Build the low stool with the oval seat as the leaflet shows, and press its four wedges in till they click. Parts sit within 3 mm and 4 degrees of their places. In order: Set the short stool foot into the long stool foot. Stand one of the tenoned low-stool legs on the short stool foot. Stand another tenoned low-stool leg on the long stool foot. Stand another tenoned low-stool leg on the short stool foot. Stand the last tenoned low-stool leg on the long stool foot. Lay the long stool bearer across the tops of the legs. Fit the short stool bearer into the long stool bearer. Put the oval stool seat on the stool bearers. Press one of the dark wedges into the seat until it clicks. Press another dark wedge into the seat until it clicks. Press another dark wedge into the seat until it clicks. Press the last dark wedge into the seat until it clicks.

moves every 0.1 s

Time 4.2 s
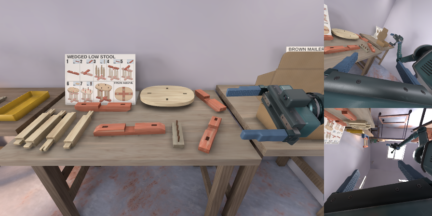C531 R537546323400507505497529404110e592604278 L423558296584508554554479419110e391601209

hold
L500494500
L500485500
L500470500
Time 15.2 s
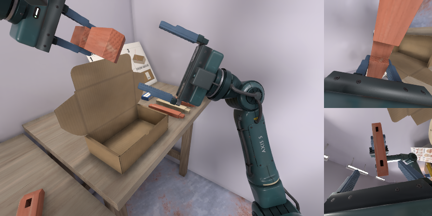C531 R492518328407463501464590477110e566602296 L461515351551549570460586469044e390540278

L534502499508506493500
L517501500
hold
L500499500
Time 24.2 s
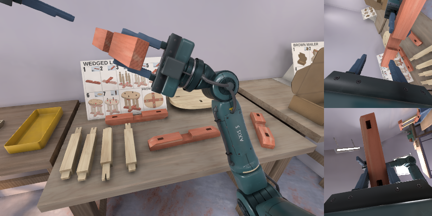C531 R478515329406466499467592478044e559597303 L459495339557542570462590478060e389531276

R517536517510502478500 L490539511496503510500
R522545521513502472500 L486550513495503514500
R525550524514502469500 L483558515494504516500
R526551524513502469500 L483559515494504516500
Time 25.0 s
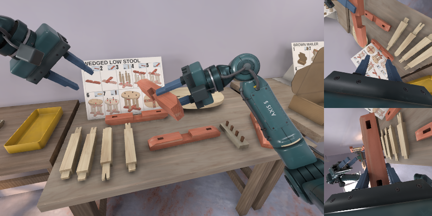C531 R499556349413549507550586514044e586580307 L446541351540574555426561471046e386545274

R531549527514502468500 L481559516493504517500
R532549527514502468500 L482559516493504517500
R532550527514502468500 L481560516494504517500
R532549527514502469500 L481558515494504516500
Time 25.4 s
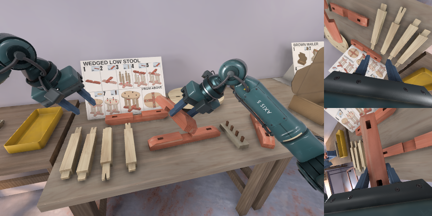C531 R512577361446581523583549526044e591574307 L437567357522587545412537471046e388550276

R531550526513502470500 L481558515494504516500
R528548523512502473500 L481557516494504516500
R518540515508501482500e499508496 L482557516494504516500
R508527507504500492500 L483551514495504515500
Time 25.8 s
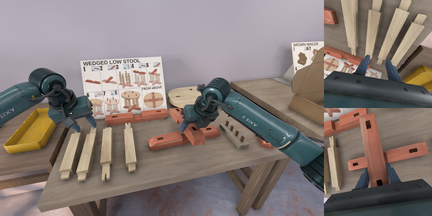C531 R524598370479590538595510529044e592574307 L429592364503594535404512475046e393555280

R501514502502500498500 L487539511496503512500
L491526507497502508500
L495512504
hold
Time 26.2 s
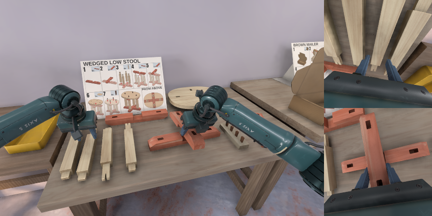C531 R524602371481590539595507530044e592576306 L424604367492595530402499478046e398557283

R500499500 L500500500
hold
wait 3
R500498500
hold
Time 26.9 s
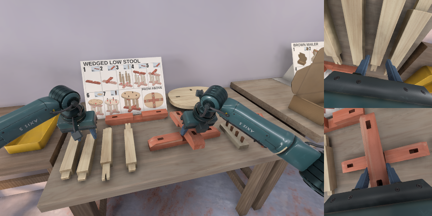C531 R524601371481590539595508530044e592576306 L424604367492595530402499478046e397557283

hold
hold
R501506498500500499500 L500506501
R503511496 L500514503500500501500
R502511497500500499500 L500521505
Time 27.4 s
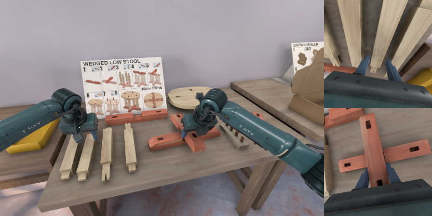C531 R525605370482590539595507529044e592577305 L424608368491595530403498478046e398558283

R501507499 L499522506
R501504500 L499520506
R503502501 L499515505
R502502501501500498500 L500508502
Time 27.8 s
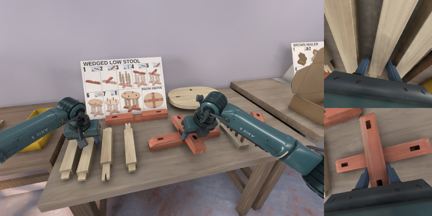C531 R526606370482590539595506530044e593577304 L424616370491595530402498478046e401562284

R501504500502500495500
R500506499502500495500
R500506499501500497500
R500506499501500498500
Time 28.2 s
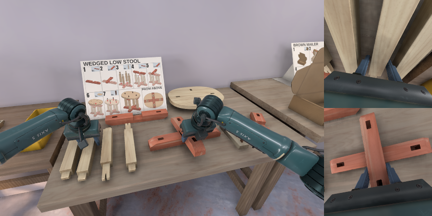C531 R526609370488591540595500530044e592578305 L424616370491595530402498478046e401562284

R500504498
R501501497
R501500496
R501500497
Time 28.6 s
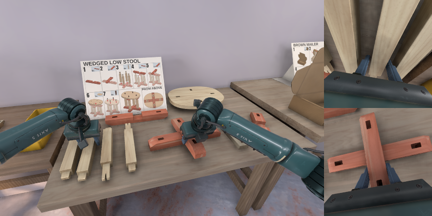C531 R526610368488590541595499530044e593578304 L424616370491595530402498478046e401562284

R500502499502500501500
R500505500504500501500
R500508500505500502500
R500511500505500502500
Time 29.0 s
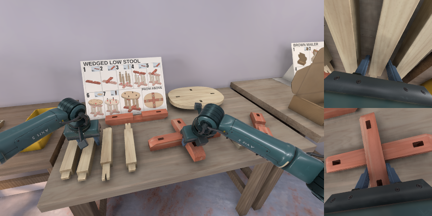C531 R526613368486588546595500530044e594579302 L424616370491595530402498478046e401562284

R500513500504500501500
R500509500
R500503500501500500500
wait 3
R500503499500500500516 L500500500500500500460
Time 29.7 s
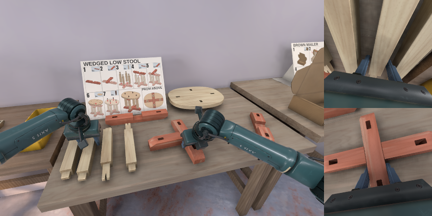C531 R526615369485586548596500530044e596581301 L424616370491595530402498478046e401562284

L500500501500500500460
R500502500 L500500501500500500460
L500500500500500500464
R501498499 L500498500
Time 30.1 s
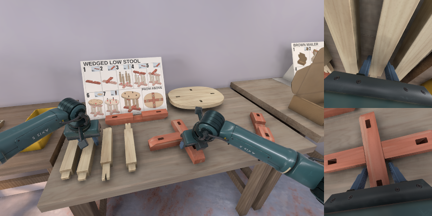C531 R526616368485586548596500530060e596581300 L424616371491595530402498478036e401562284

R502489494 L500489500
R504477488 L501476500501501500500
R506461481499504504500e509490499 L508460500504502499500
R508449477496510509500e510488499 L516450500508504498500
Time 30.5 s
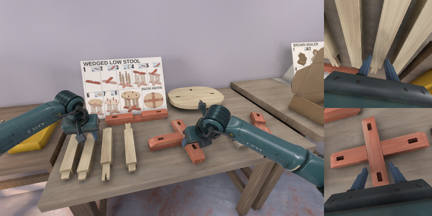C531 R528606363485586548596502527060e599578300 L425606371492594533402499479037e399558284

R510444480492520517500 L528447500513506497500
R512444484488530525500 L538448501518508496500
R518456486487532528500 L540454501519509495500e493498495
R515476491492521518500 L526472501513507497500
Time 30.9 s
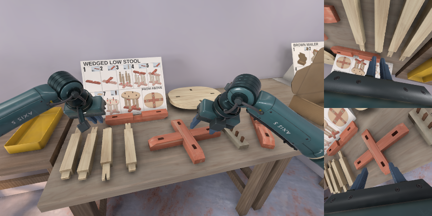C531 R533584356474586543593534489060e604573298 L440584371502584555401508491007e396554282

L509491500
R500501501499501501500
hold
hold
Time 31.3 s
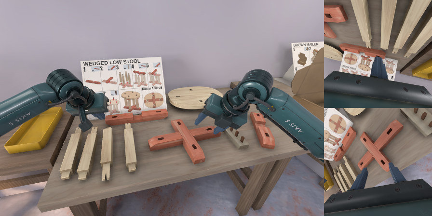C531 R535583355472586542590539481060e605573297 L442582371504581558401509494000e395554282

R508500498 L492511499496498501540
R518500497 L482524497491496502540
R531501494 L472538494485494503540
R540501492 L465547493481492504538
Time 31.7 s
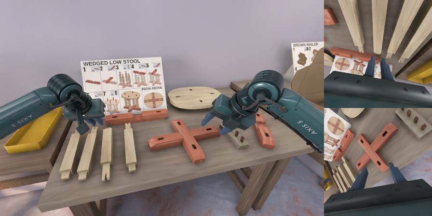C531 R543583354472586542590539481060e612570291 L435592370499588547401505488021e396555282

R544501492 L470541494484493504500
R544500493 L479529496489495503500
R534500494 L490514497494497502500
R521500496
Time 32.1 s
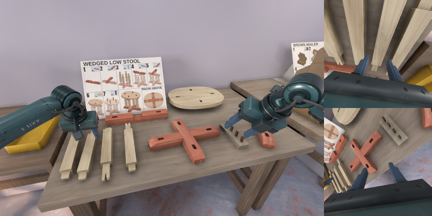C531 R560583351472586542590539481060e625558275 L425605368492595531402498479050e398558283

R510500498 L499500500
hold
hold
hold
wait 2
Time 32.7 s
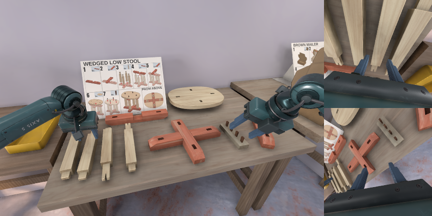C531 R562583350472586542590539481060e626554273 L425605368492595530402498479050e398557283

R500501500
hold
hold
R500500500501500500500
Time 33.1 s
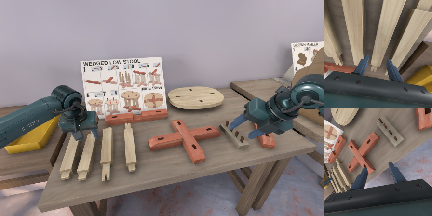C531 R562584350472586542590539481060e626554273 L425605368492595530402498479050e398557283

hold
L500501501
L500506503
L500513504
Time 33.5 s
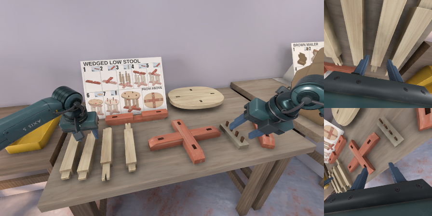C531 R562583350472586543590539481060e627554272 L425606368492595530402498479050e399558284

L499520506
L498523507
L499519506
L499514504501500500500
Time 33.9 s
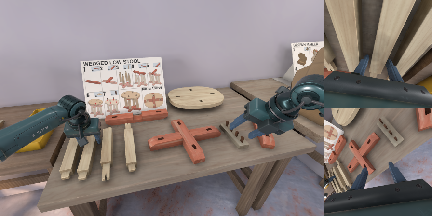C531 R562583350472586543590539481060e627554272 L424615371491595530402498479050e401561285

L500508502
hold
hold
hold
L499500500500500500460
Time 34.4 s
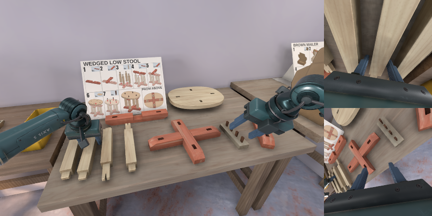C531 R562583350472586543590539481060e627554272 L424616371491595531402498479050e402562285

L499500500500500500460
L500500500500500500460
L500500500500500500460
hold
hold
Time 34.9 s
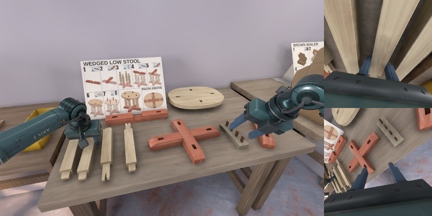C531 R562583350472586543590539481060e627554272 L424616371491595531402498479036e402562285

L500494500
L500484500
L505468501502501500500
L513453501506503499500
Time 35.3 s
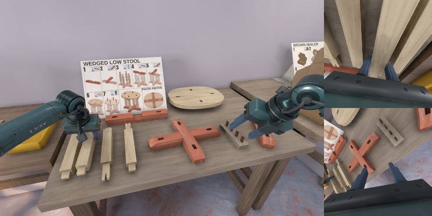C531 R562584350472586543590539481060e627554272 L426607371492594533402499480036e401559285

L523446500511505498500
L533446500516507496500e489491494
L541449500519509495500
L544450500521511494500
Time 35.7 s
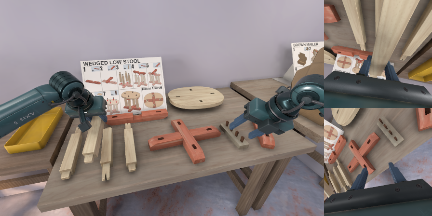C531 R562583350472586543590539481060e627554272 L441584372502583556401508493036e396554282

L547451500522512494500
L549453500522513493500
L552456499523515492500
L555458497524517491500
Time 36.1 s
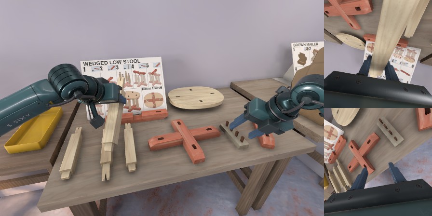C531 R562583350472586543590539481060e627554272 L463564372524558578403516518036e396553282

L557462496524518490500
L558467495524519489500
L559474494523521489500
L558482493523522489500
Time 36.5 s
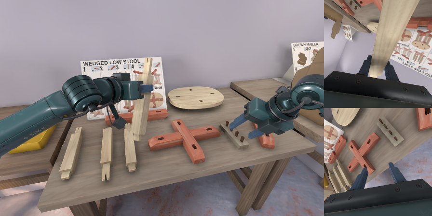C531 R562583350472586543590539481060e627554272 L488551370555525580416518552036e399559284

L556490493521522488500
L557497491520523488500
L556502490519523488500
L555507490519524487500
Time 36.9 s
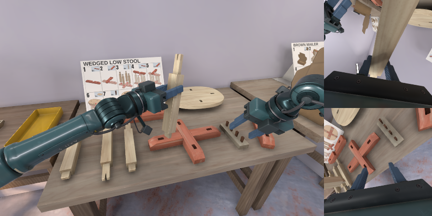C531 R562583350472586543590539481060e627554272 L513550365581491558442511581036e409566287

L550513491517523488500
L547520491515523489500
L536524491511518492500
L519524494506510496500
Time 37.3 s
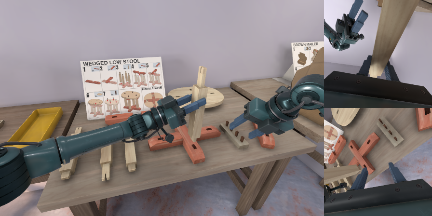C531 R562583350472586543590539481060e626554272 L530559361591471528470499595036e425562294

L505518498502503498500
L500508500
hold
hold
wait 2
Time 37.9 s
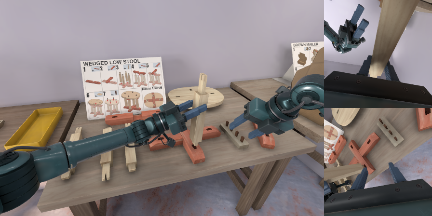C531 R562583350472586543590539481060e627554272 L531563361591470527471499596036e429564295

L500507499501500501500
L501514499502500501500
L501517499
L500516499
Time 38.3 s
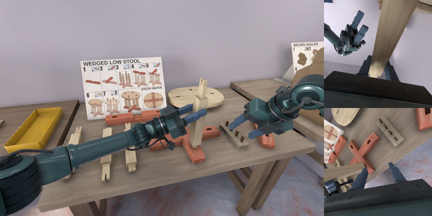C531 R562583350472586543590539481060e627554272 L531567361592470526472497596036e430566294

L499516500
L500513500
L500507500
hold
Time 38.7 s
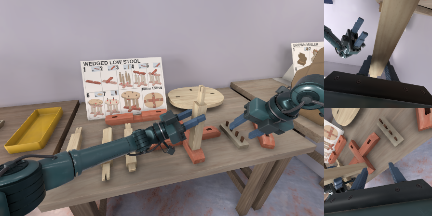C531 R562583350472586543590539481060e627554272 L531572361592469526472497596036e431569294

hold
L500504501500500501518
hold
hold
hold
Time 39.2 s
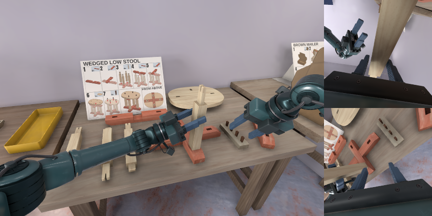C531 R562583350472586543590539481060e627554272 L531573361592470526472497596053e431569293

hold
hold
L499500499
L490503497
L478507494
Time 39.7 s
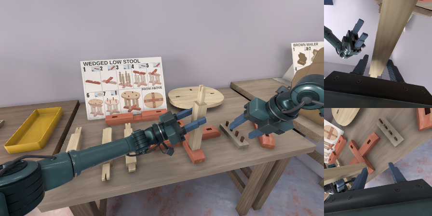C531 R562583350472586543590539481060e626554272 L529573360592470526472497596054e430569293

L462509493499499498500
L450506496497498494500
L444494508492495487500
L444479521488492480500
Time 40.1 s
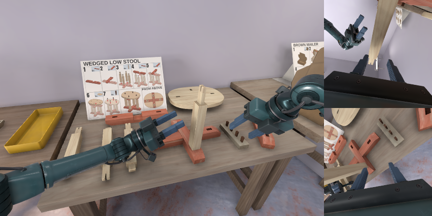C531 R562583350472586543590539481060e627554272 L510574360587463532468506594054e415573288

L446470531485490476500
L448467536484489474500
L446469538484488472500
L443473537484488471500
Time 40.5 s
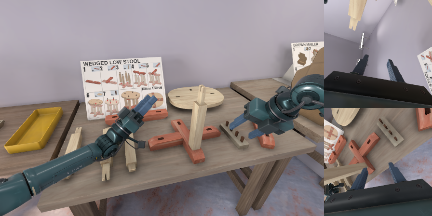C531 R562583350472586543590539481060e627554272 L487561374563445555462540584054e411578283

L440479535484488471500
L437484532485487471500
L436490529485486471500
L435496526485486470500
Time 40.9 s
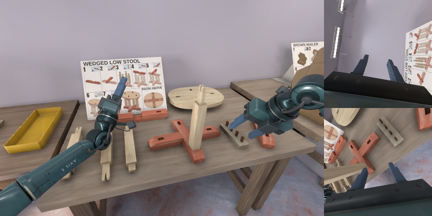C531 R562583350472586543590539481060e627554272 L461553388524440576472571564054e412585280

L434502523486486470500e511515494
L434508519486486470500e513513496
L437513514486486470500e515512497
L440518510486485470500e515510499
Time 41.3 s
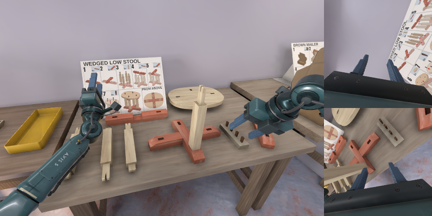C531 R562584350472586543590539481060e627554272 L432555396483456588497590544054e417591277

L445524506486486470500e508503502
L449529502486486470500e497494503
L454531497486486471500e489488504
L459534493485486470500e486485505
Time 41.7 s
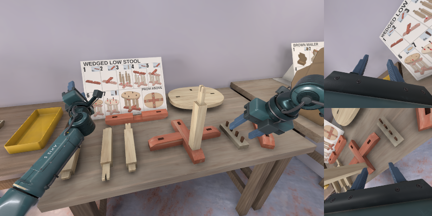C531 R562583350472586543590539481060e627554272 L409567397452488587530591529054e416589278

L466537489485487469500e485484505
L474537487485487470500e486483505
L482537483485488470500e486484504
L489537480485488470500e486484503
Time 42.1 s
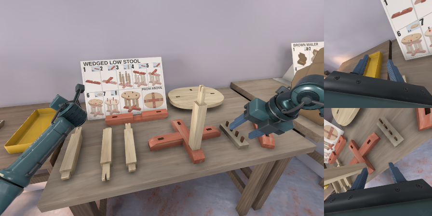C531 R562584350472586543590539481060e627554272 L397582390439531573563575521054e410582280

L497534478485489469500e487483503
L503532476484490469500e491486502
L510527474484491469500e498494502
L516524473484491469500
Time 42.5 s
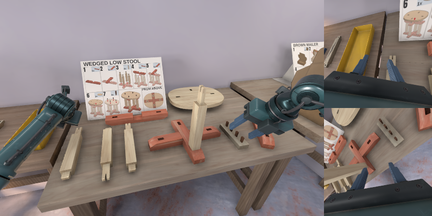C531 R562584350472586543590539481060e627554272 L397596380452570553587544520054e406578281

L522520473485492469500
L524516473486493471500
L521512478488495476500
L516508484491496482500
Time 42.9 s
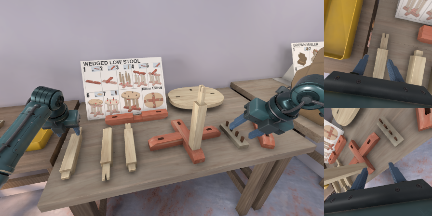C531 R562583350472586543590539481060e627554272 L406603369482593533596509525054e408579281

L509504492495498491500
L503501497498499497500
hold
hold
